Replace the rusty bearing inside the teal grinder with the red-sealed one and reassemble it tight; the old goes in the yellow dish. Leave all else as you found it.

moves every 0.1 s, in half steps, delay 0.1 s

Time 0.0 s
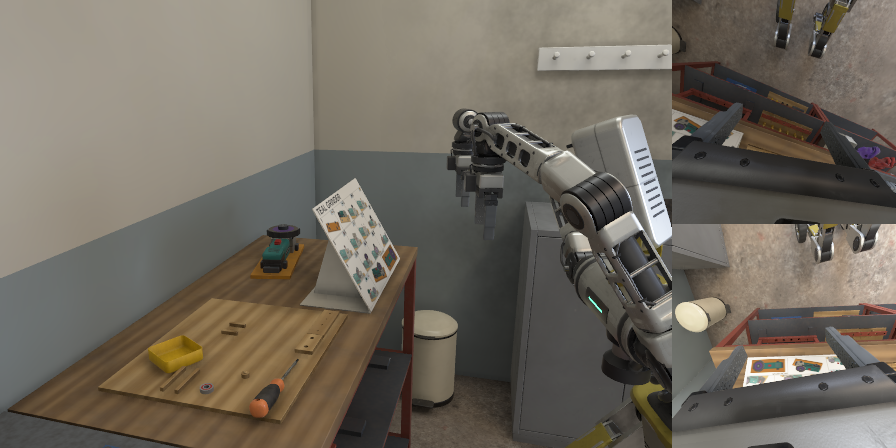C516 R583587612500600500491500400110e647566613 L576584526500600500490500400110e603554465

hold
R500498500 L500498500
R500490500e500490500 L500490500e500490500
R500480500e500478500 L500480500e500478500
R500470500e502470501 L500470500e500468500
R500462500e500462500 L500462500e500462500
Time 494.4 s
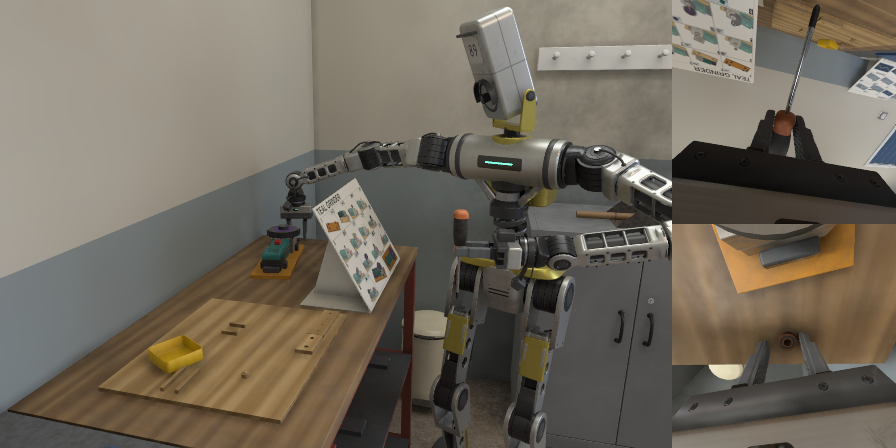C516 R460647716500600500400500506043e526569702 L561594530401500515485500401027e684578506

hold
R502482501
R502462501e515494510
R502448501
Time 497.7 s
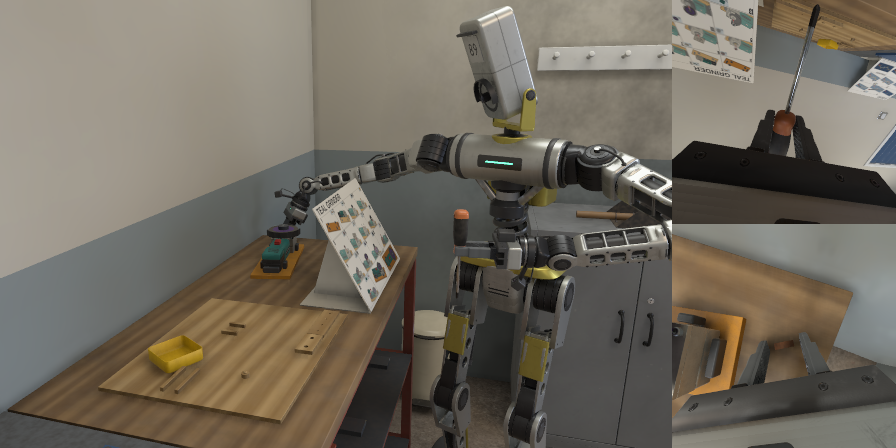C516 R445646715452587486470499596043e539585705 L561594530401500515485500401027e684577506

Re502540482
Re499540480
Re497540476
Re493538474
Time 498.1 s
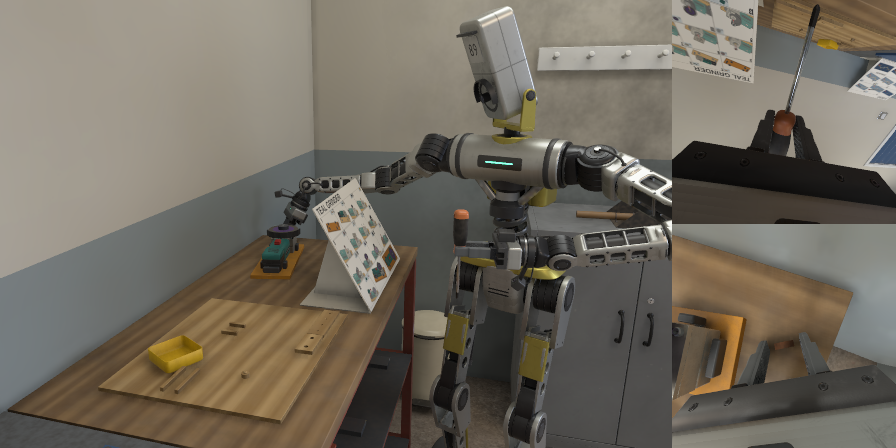C516 R445646715452587486470499596043e539593700 L561594530401500515485501401027e684577506

hold
hold
R500500500500500500500
hold
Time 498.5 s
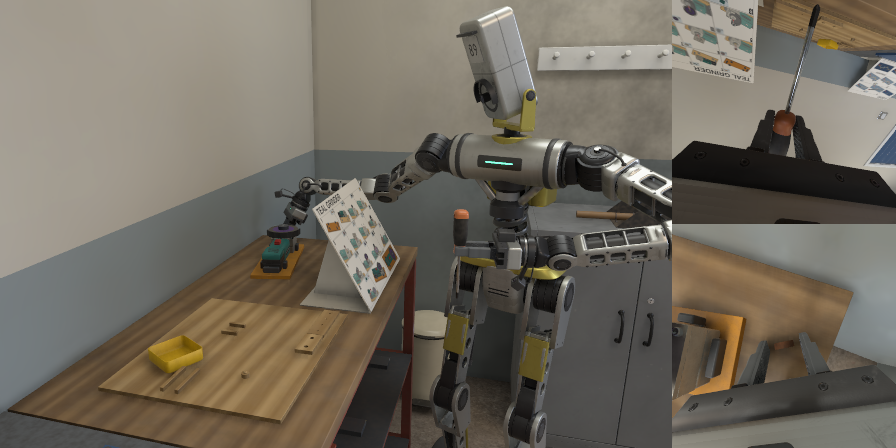C516 R444646715452587486470499596043e539596698 L561594530401500515485500401027e684577506

hold
R500500500500500500460
R500500500500500500460
R500500500500500500469
hold
R500494500
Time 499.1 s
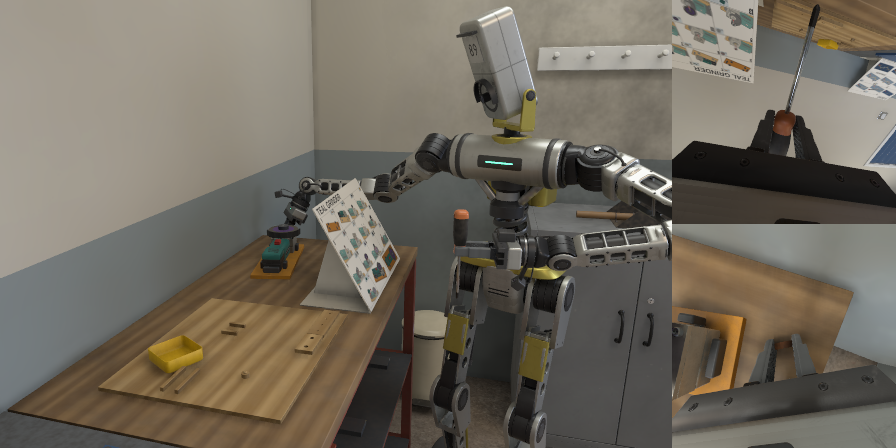C516 R444646715452587486470499596023e539596698 L561594530401500515485501401027e684577506

R500476500e502498501
R500452500e503490507
R500426500e503480514
R500406500e501470517
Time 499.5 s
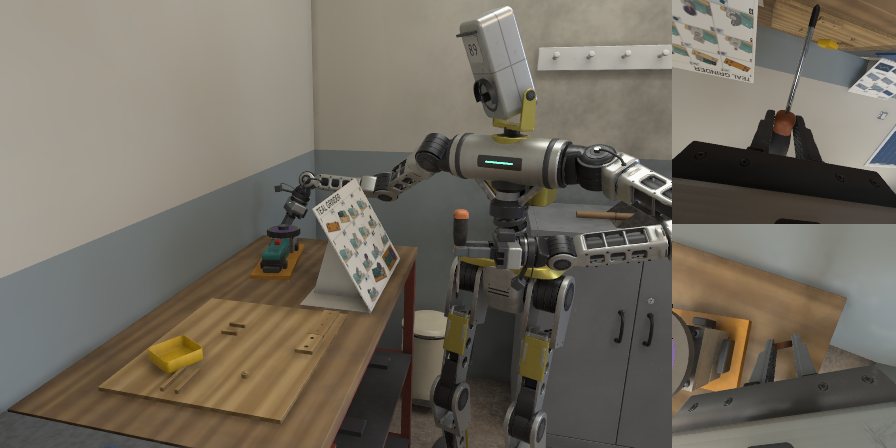C516 R445639715452587486471499596023e539595699 L561594530401500515485500401027e684577506

R503396499e498466518
R512410493e501472517
R527444482501500496500e516490513
R535470458501500491500e523502508
